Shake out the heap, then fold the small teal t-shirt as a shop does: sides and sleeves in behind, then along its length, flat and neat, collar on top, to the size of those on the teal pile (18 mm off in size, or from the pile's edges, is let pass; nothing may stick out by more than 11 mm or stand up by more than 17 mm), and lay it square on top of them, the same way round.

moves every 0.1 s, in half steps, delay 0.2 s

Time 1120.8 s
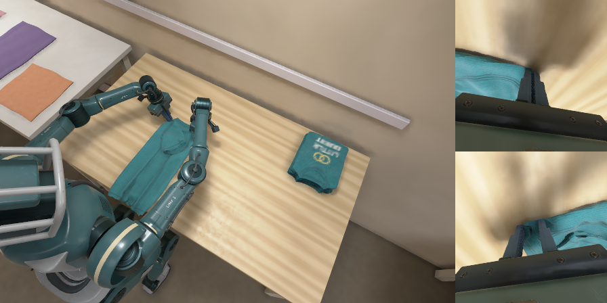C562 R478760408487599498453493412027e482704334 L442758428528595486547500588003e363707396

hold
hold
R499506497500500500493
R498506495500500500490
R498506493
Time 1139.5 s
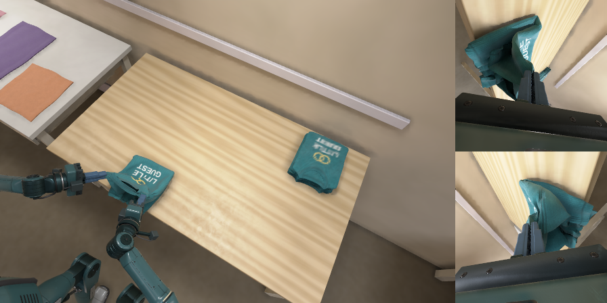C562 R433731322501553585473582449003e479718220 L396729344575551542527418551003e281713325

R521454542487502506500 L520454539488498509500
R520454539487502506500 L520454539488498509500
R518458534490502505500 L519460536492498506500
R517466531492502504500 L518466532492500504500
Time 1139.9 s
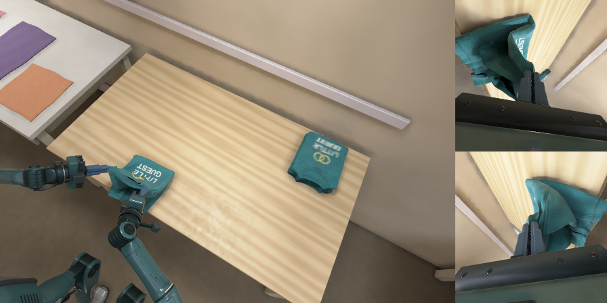C562 R437724329500559580470577443003e479710228 L400722350572557539530423556003e288707329

R515470529493502502500 L517470531494500504500
R517470529493502502500 L515468531494498504500e526472509
R515470531493502502500 L515470529494498504500
R517470531491502501500 L517472531494498504500
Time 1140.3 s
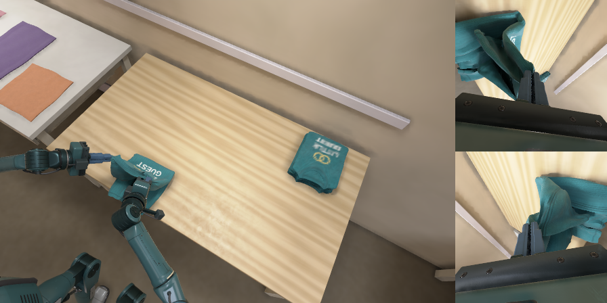C562 R440717336500564576467572439003e477706235 L404714357570562536533427561003e294702331

R520470539491502501500 L522472540494498506500
R524472545491504501500 L525470549494498506500
R527472550491504501500 L528472552494498506500
R525474549491502501500 L527476550494498504500
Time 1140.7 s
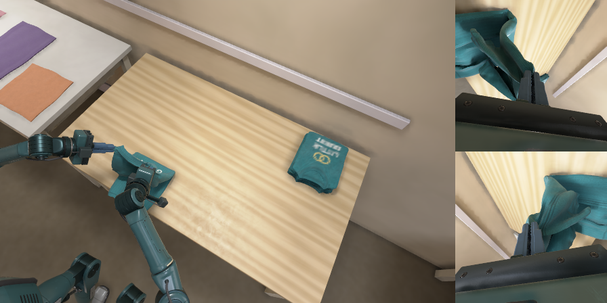C562 R445710344500569572466568435003e473700243 L408708365567566534535432565003e303697333

R526484547494502500500 L527484550497498503500
R524498545 L524498547
R524506545501502498500 L524504547501498503500
R524506547501502498500 L524506547
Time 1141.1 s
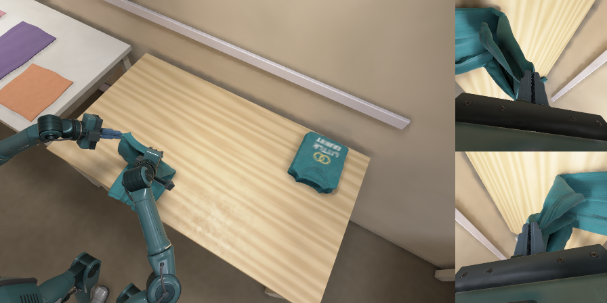C562 R450706355502573568464564432003e467695252 L413704376564570532536436568003e314693333

R524512545501502498500 L526514547503498499500
R523522542503500497500 L526522547505498498500
R523528542505500498500 L526526547505500498500
R522526540505500498500 L523522542505500498500
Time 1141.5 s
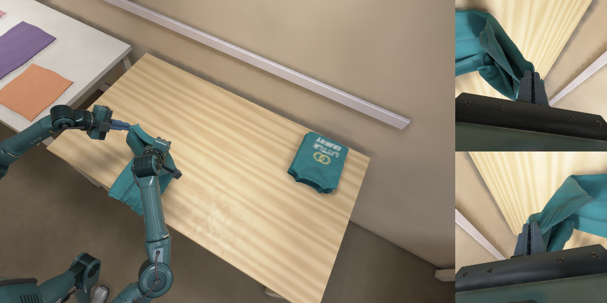C562 R455708365503573568464564432003e461694258 L419706386564569533536435567003e323693332

R513514524 L514514526
R504504508
hold
hold
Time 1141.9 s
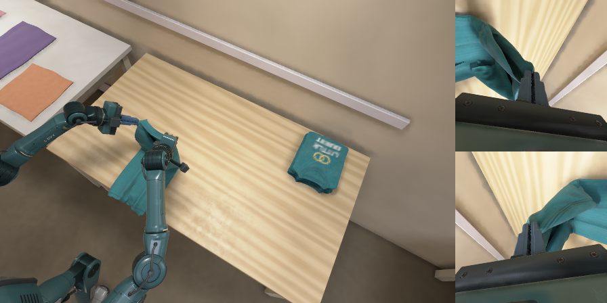C562 R459713371504571570465567434003e458694261 L423710393565568535535433565003e329693330

hold
hold
hold
L498500499
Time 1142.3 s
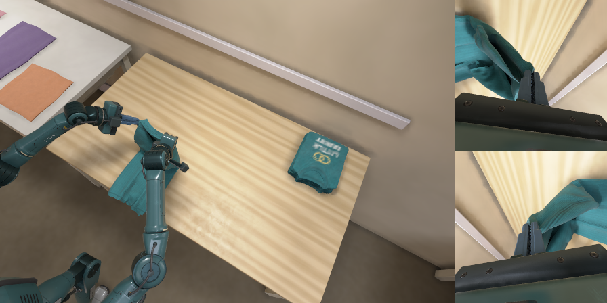C562 R459713371504571570465567434003e458694261 L422710393565568535535433565003e329693330

hold
hold
hold
hold
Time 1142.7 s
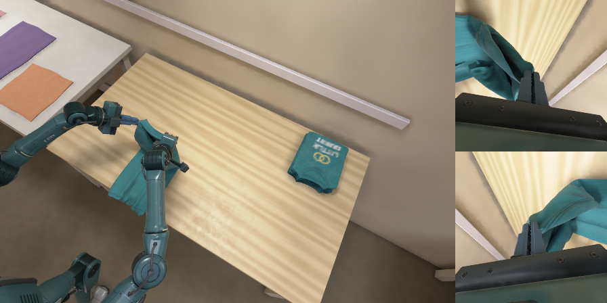C562 R459713371504571570465567434003e458694261 L422710393565568535535433565003e328693330

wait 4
R509514516506502496500 L509514516505498498500
R518528534511502493500 L520530535512498496500
R521536542513502492500 L523540542517496495500
R522534540514502490500 L521540542517496495500
R522538540517502489500 L522538540517496493500
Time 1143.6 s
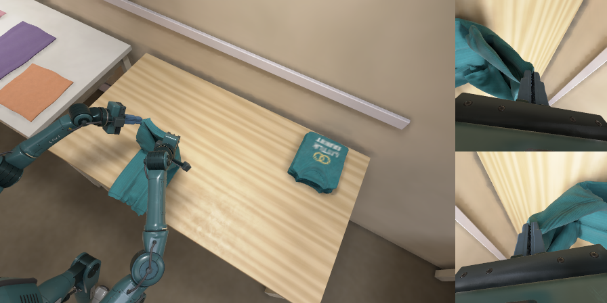C562 R462717377508566574467572439003e455697263 L425716399566564540533428561003e333695329

R523544544517502489500 L522542540519496494500
R524548547517502489500 L521546542519494494500
R521546542516502491500 L520540539517496493500
R513528524 L513526524512498496500
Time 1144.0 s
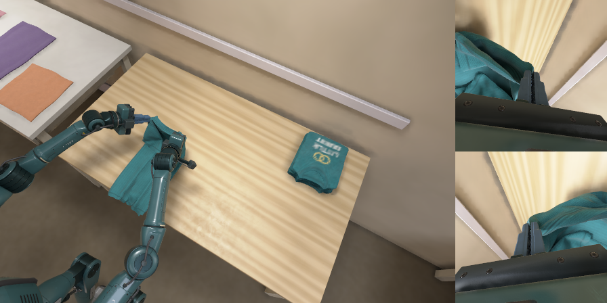C562 R466725385513558580472580447003e451700266 L429723406567556549529420553003e338698327

R506510508503500497500
hold
hold
hold
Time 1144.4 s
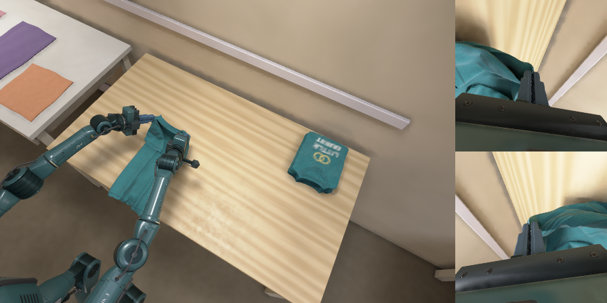C562 R469730389515553583474584451003e442700270 L432728410567551553526416548003e347699322

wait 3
R491478484494500504500 L491480484493500502500
R482460466488500509500 L482460468485502505500
R478450454486498510500 L476452460483504507500
R478452454484498509500 L479454458481506506500
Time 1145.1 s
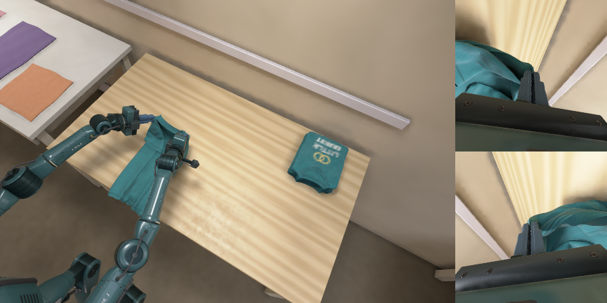C562 R467727387514556582473582449003e448700267 L430725408567554552527418551003e340699326

R479458457484498509500 L479458458481504506500
R477462458486498510500 L477460458483504507500
R478462460486498510500 L477462458483504507500
R480464461486498510500 L476462460483504505500
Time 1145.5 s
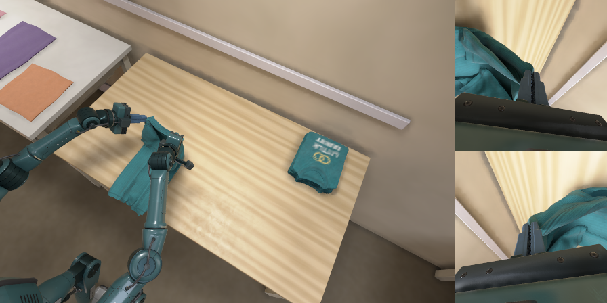C562 R462718378509565575468574440003e456697262 L426716399566562542531426560003e332695329

R479470463487498508500 L478468460486502504500
R483474464489500507500 L479476463490502505500
R482478466492500506500 L481478464492502506500
R482478466492500506500 L481480464492500506500
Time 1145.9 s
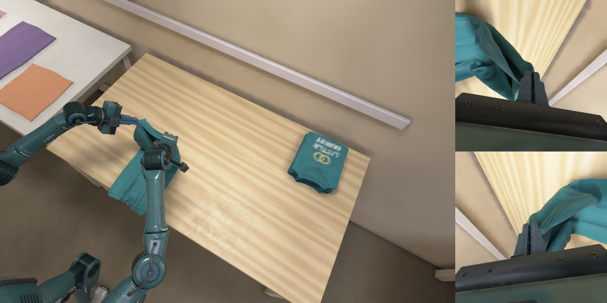C562 R458711370504572569465566433003e459693260 L421708391564569534535434567003e326692331

R478484460492500506500 L477484458490500505500
R479490458492500504500 L476490455490500505500
R487496472493500502500 L483494471
L493498489
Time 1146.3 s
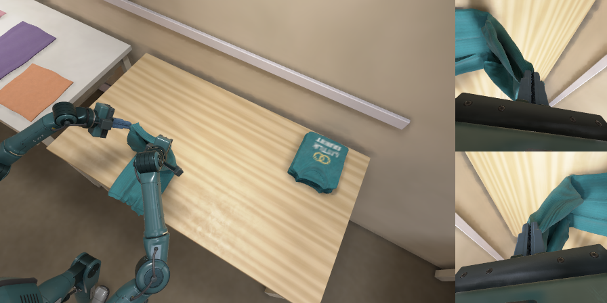C562 R454707361501576565462561430003e463693256 L417705382562573530537440570003e320691332

hold
R500502500
hold
hold
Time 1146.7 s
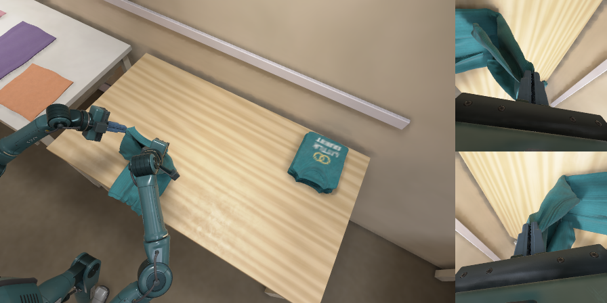C562 R453706359501578563462559429003e463692256 L415704380561574529538441571003e319691332

hold
hold
hold
hold
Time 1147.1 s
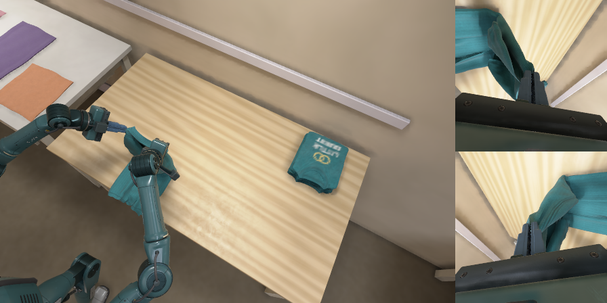C562 R453707359501577563462559429003e463692256 L415704380561574529538441571003e319691332

hold
hold
hold
hold
